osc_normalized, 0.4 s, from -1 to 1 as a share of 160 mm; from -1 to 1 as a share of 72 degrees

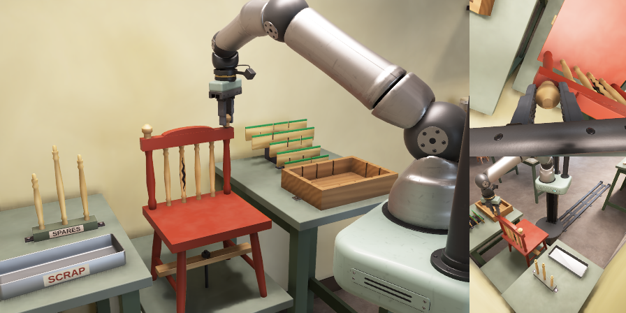R 685 -118 284, 0 0 -100, -19 98 0, 28. Base. Camera -215 820 585, 65 -70 -30, -74 -68 -1

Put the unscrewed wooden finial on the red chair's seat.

[0.000, -0.002, 0.007, 0.000, 0.001, 0.610, 1.00, 0.000, 0.000, 0.000]
